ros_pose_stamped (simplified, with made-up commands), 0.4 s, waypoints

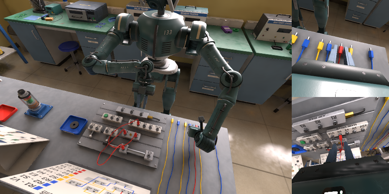R 430 4 139, 53 0 -85, 0 100 0, 23. L 400 326 16, -76 -1 -65, 0 100 -1, 20. Base. Camera 860 143 710, -65 -17 -74, -27 96 1
right_pose: {position: {x: 0.4297, y: 0.0039, z: 0.1386}, orientation: {x: -0.002, y: 0.961, z: -0.001, w: 0.278}}
right_gripper: {position: 0.0227}
left_pose: {position: {x: 0.3997, y: 0.3255, z: 0.0163}, orientation: {x: -0.003, y: -0.908, z: 0.005, w: 0.420}}
left_gripper: {position: 0.0203}
base: {forward: 0.0000, left: 0.0000, turn_left: 0.000}

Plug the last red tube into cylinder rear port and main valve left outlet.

right_pose: {position: {x: 0.4297, y: 0.0039, z: 0.1385}, orientation: {x: -0.002, y: 0.961, z: -0.001, w: 0.278}}
left_pose: {position: {x: 0.3997, y: 0.3257, z: 0.0165}, orientation: {x: -0.003, y: -0.908, z: 0.005, w: 0.420}}
left_gripper: {position: 0.0003}
base: {forward: 0.0001, left: 0.0000, turn_left: 0.000}
